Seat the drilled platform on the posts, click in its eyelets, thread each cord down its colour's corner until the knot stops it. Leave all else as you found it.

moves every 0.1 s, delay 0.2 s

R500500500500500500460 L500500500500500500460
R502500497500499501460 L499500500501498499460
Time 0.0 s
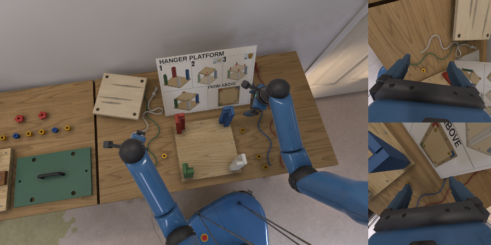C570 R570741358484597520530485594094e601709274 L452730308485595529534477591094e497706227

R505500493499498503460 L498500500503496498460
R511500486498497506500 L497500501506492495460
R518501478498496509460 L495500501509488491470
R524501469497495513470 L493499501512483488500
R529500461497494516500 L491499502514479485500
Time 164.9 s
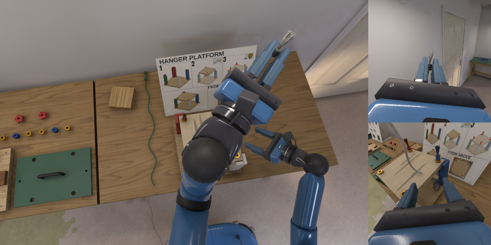C570 R562719315430547553560500580064e599729213 L541588317556483581582526449014e506677257

L499499499
L499499498
hold
hold
L500500500
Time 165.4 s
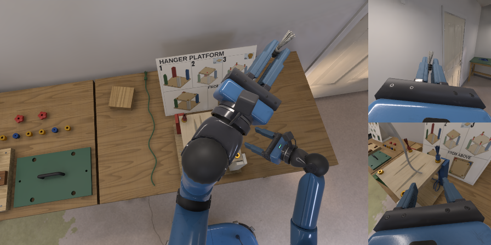C570 R562719315430547553560500580064e599729213 L541588317556483581582526449014e506677257

hold
hold
hold
hold
L500500501
L500499503
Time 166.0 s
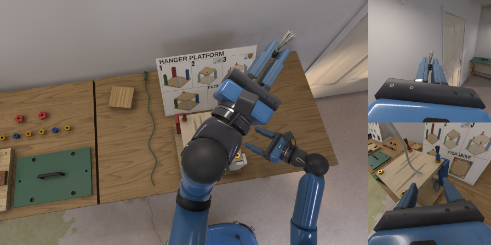C570 R562719315430547553560500580064e599729213 L541588317556483581582526449014e506677257

L499499505
L499500508
L499500511
L499500512
L499500511
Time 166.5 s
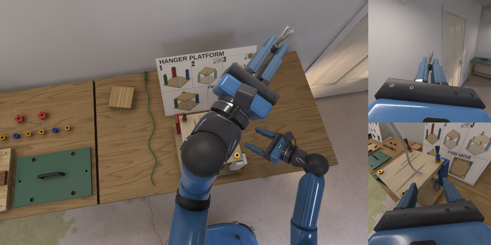C570 R562719315430547553560500580064e599729213 L541588320556483581582526449014e505676258

L499500509
L499499506
L500499503
L500500501
hold
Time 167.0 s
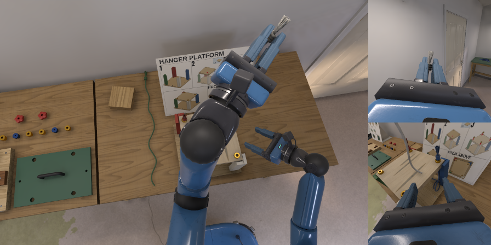C570 R562719315430547553560500580064e599729213 L540587325556483581582526449014e504675258

hold
hold
hold
hold
hold
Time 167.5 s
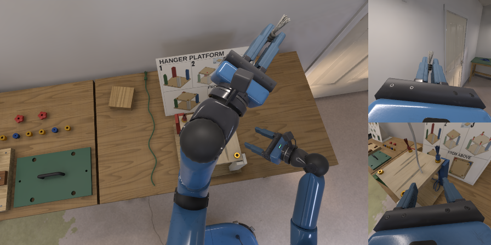C570 R562719315430547553560500580064e599729213 L540588326556483581582526449014e504675258

hold
hold
hold
hold
hold
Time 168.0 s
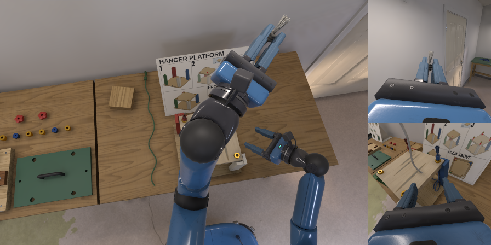C570 R562719315430547553560500580064e599729213 L540588326556483581582526449014e504675258

hold
hold
hold
hold
R496500501500499500500
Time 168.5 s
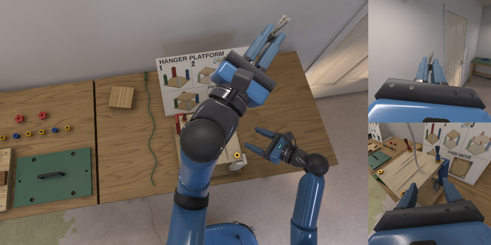C570 R562719315430547553560500580064e599729213 L540588326556483581582526449014e504675258

R490501503500497500500
R483502505500495500500
R476503507500493500492
R469503509500492500500
R465502511500491500500
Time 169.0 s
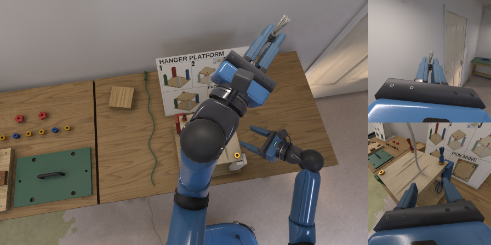C570 R558720316427547550557500582064e599728215 L540588326556483581582526449014e504675258

R469502509500492500500
R475501507500494500500
R484500505500496500500
R491499503
R496500501500499500500
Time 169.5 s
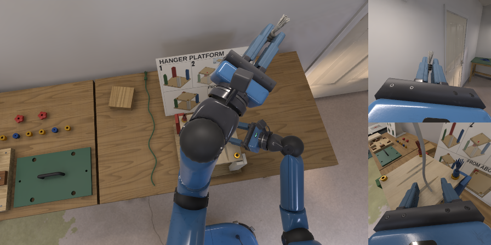C570 R541721321421547539544500590056e595724225 L540588326556483581582526449014e504675258

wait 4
R500499499
hold
R500500499
hold
hold
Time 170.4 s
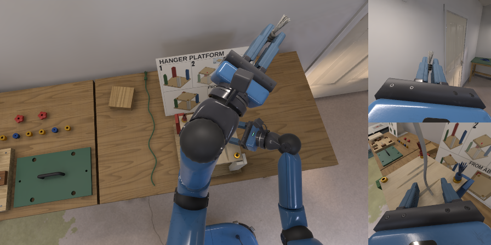C570 R538721322420547537542500591056e594724227 L540588326556483581582526449014e504675258

hold
R499500499500496497480
R496501499499492493500
R494502499497486489500
R493503498496481486500
R495502498496484488500
R498500498497489492460
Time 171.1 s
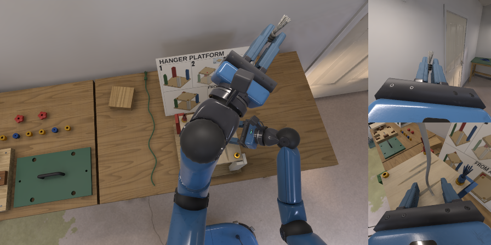C570 R537722322421556526530499595056e593721234 L540588325556483581582526449014e504675258

R499499498499494496464
hold
hold
hold
hold
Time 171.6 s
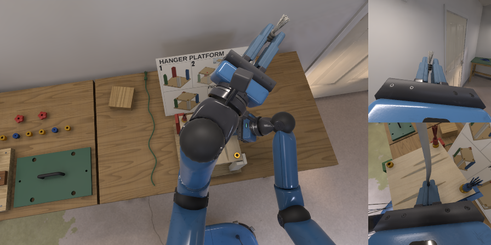C570 R535722321426566509512500599005e590715243 L540588326556483581582526449014e504675258

hold
hold
hold
R500495500501501501500 L501499497
R501491499503502503500 L503498494
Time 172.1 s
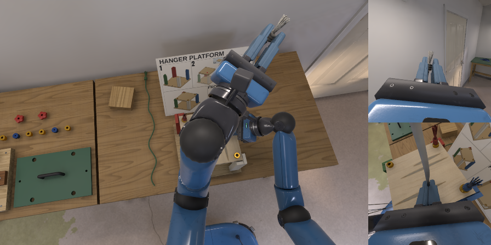C570 R535722321426566509512500599005e590715243 L540588326556483581582526449014e504675258

R502488494504504507500 L506498489501500501500
R504487488505506510500 L508497485501500502500
R508490479505507512500 L509495481501499502500
R512493472504508514500 L510494478
R513494468502508514500 L511495478501500501500
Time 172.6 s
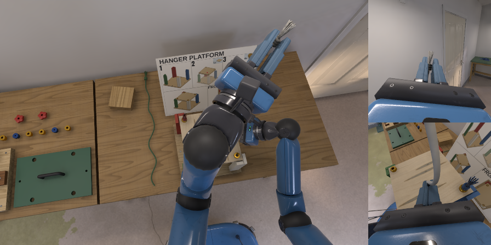C570 R536718318421559517518495598005e592719237 L542587322557483581581528449014e506675258

R512495469500508513500 L510495478501500502500
R509498475500506511500 L510496479
R507500483499504508500 L509496480
R504502491499502505500 L509496481501500501500
R502504497500501502500 L509497482
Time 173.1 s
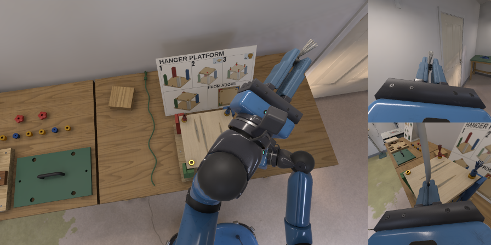C570 R542715303413537532534498594005e597729213 L548584309556483581581531450014e513674257

R502505499 L507500486500500500500
R502506499 L505503490499501499500
R503507498 L502506494
R503507498 L501508498499500499500
R503507499 L500508500
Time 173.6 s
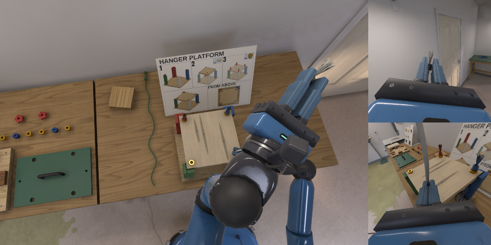C570 R544717300412534534536500593005e598730207 L552584301556483581581532450014e519674255

R503507499 L500507500500500499500
R502506499 L500504500
R502504499500500500539 L500503500
hold
R500500500
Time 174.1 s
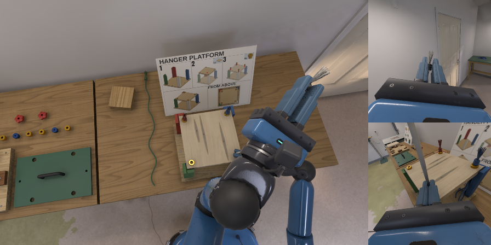C570 R546721299412534534536500593005e598730205 L552588300556482581581529450014e519678253

hold
hold
hold
hold
hold
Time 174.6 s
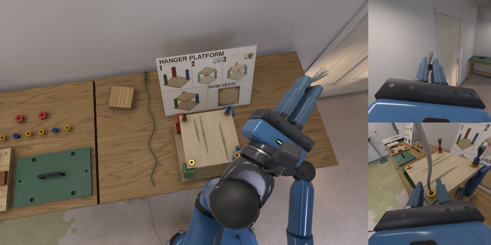C570 R546722299412534533536500593034e598730205 L552588300556482581581529450014e519679253

hold
hold
hold
hold
hold
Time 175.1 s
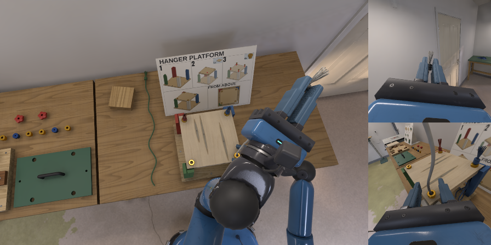C570 R546722299412534533536500593044e598730205 L552588300556482581581529450014e519679253

hold
hold
hold
hold
hold
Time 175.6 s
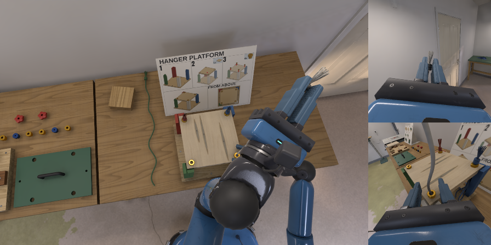C570 R546722299412534534536500593044e598730205 L552588300556482581581529450014e519679253

hold
hold
hold
hold
hold
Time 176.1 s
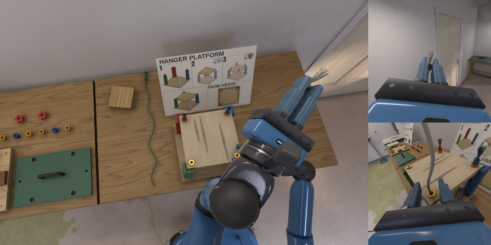C570 R546722299412534534536500593044e598730205 L552588300556482581581529450014e519679253

R500499500500500499500
R498493500499500497500
R497487501498500495500
R497485501498500493500
R497487501498500494500
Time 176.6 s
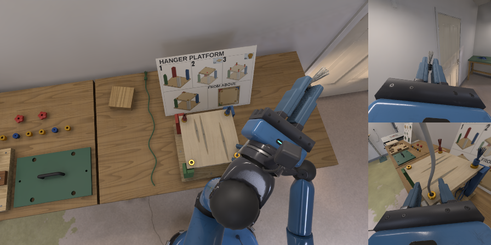C570 R546720299413536533536500593044e598730206 L552588300556482581581529450014e519679253

R498492501498500496500
R499497500
R500499499500500500500
R500500499500500501460
R500500500500500500460
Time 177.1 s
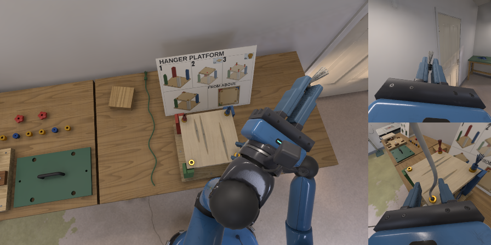C570 R544715300416544532536500593044e597729212 L552588300556482581581529450014e519679253

R500500500500500500460
R500499500500500500464
hold
hold
R500501500 L500501499
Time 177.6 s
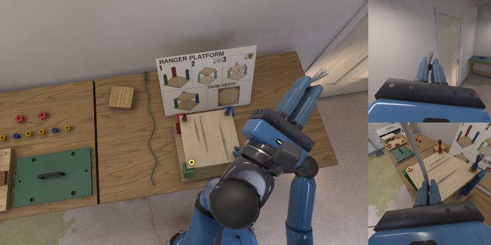C570 R545715300416544532536500593007e597729212 L552588300556482581581529450014e519679253

R500506500 L500507499499500500500
R500512499 L501513499
R500514499 L501514499
R500513500500500500525 L500512499
R500508500 L500507500
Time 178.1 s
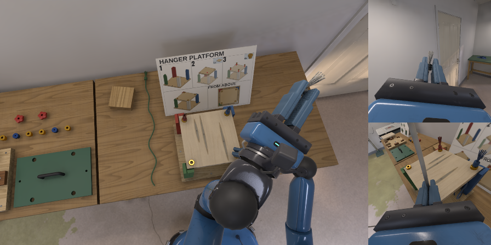C570 R545719300416544532536500593007e597729210 L552592300556483581581529449014e519681252

hold
hold
hold
hold
R500497500
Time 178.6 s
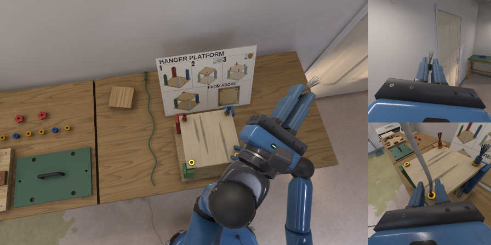C570 R545722300416544532536500593029e597729209 L552595300556483581581529449014e518685250

R500482500
R499466500
R499460500
R500463499
R500478500
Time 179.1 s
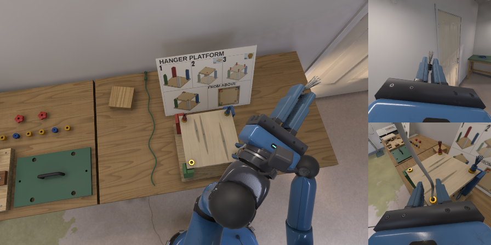C570 R544711300416544532536500593032e597729212 L552595300556483581581529449014e518685250

R500493500
hold
R500500499500500500468
R500499500
hold
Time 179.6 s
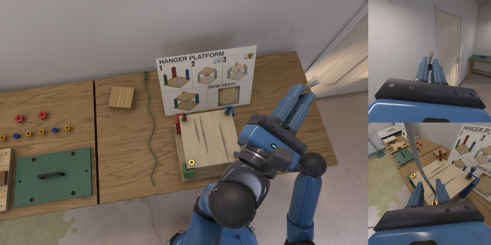C570 R544704300416544532536500593032e597727218 L552595300556483581581529449014e518685250

R500500500
hold
hold
hold
hold
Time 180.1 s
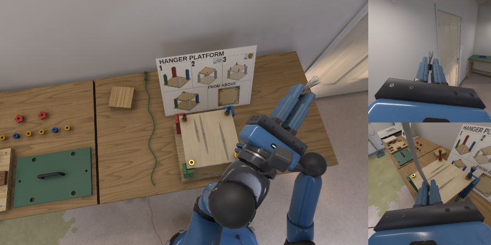C570 R544704300416544532536500593008e597727218 L552595300556483581581529449014e518685250

R500501500 L500501499
R500508500 L500509500
R500517500 L500518500500500499500
R500528500 L499529499499500498500
R500535500 L500536499498501498500
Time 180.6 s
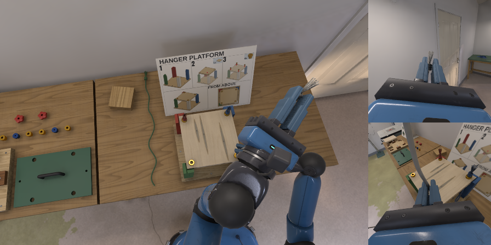C570 R544706300416544532536500593008e597727217 L552598300556483581581529449014e518686249

R500531499 L500531500499501498500
R500521499500500500517 L500520500
R500511500 L500509500
L500503500
hold
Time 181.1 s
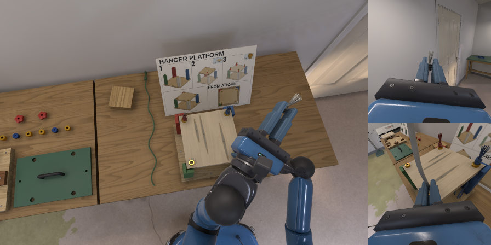C570 R544721300416544532536500593008e597729209 L552612300557483581582526448014e514701239

hold
hold
R500496499
R500480499
R500462500
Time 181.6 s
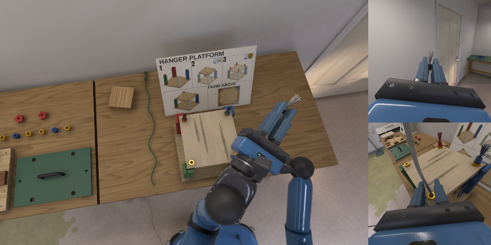C570 R544721300416544532536500593025e597729209 L552613300557483581582526448014e514701239

R500455501
R500458500
R500474499
hold
hold
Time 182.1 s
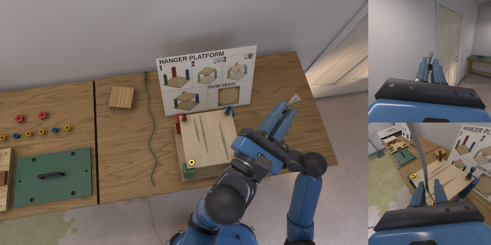C570 R545702300416544532536500593025e597727219 L552613300557483581582526448014e514701239

R500500500501500500475
hold
hold
hold
hold
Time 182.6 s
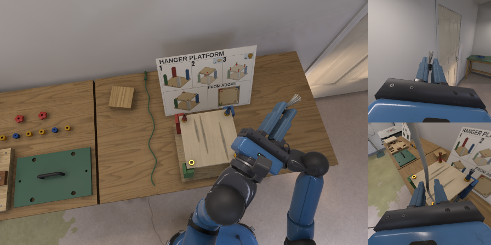C570 R545701300416544532536500593021e597726220 L552613300557483581582526448014e514701239

hold
R500501499 L500501499
R500509500 L500510500499500499500
R499519500 L500521500498500498500
R499532500 L500533500498501497500
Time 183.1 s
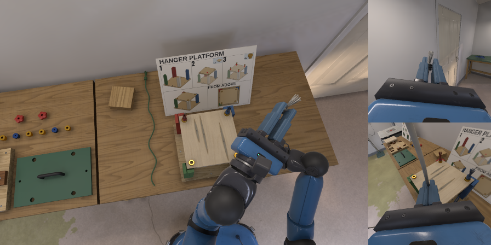C570 R545702300416544532536499593005e597727220 L552614300557483581582525448014e514702238

R500540500 L499540499498501496500
R500536499 L499534499498501496500
R501525499500500500520 L500522499498500497500
R501512500 L500511500499500499500
R500504500
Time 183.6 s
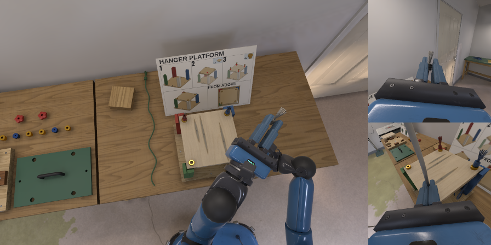C570 R544720300416544532535500593005e597729210 L552631300557483581582518446014e509714225

R500501500
hold
hold
hold
hold
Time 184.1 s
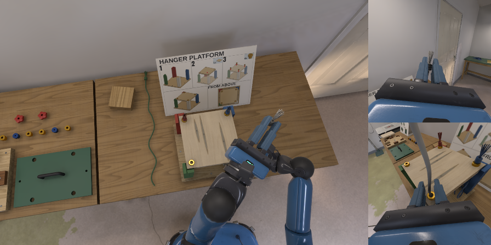C570 R544722300416544532535500593025e597729209 L552633300556483581582517446014e508716222

L500500500
hold
R500497500
R500483499 L500500500
R500468499499501501500 L500500501
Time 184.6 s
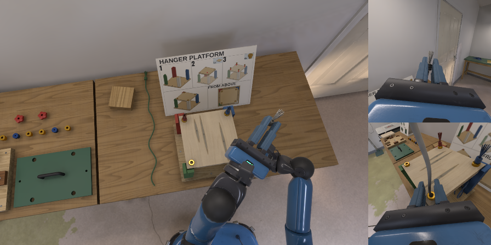C570 R545721300416544532535500593025e597729209 L552633300556483581582517446014e508716222

R500462500
R500465500500500500500
R500478500
hold
hold
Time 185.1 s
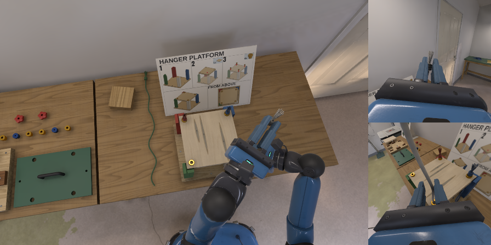C570 R545705300416544532536500593025e597728216 L552633301556483581582517446014e508716222

R500500500500500500475
hold
hold
hold
hold
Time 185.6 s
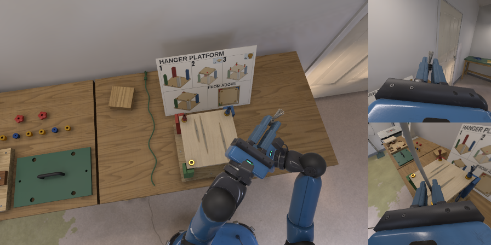C570 R545704300416544532536500593010e597727218 L552633301556483581582517446014e508716222

hold
R500501499 L500501500
R500507499 L500508500
R499515500 L499517499
R499526500 L499528499499500497500
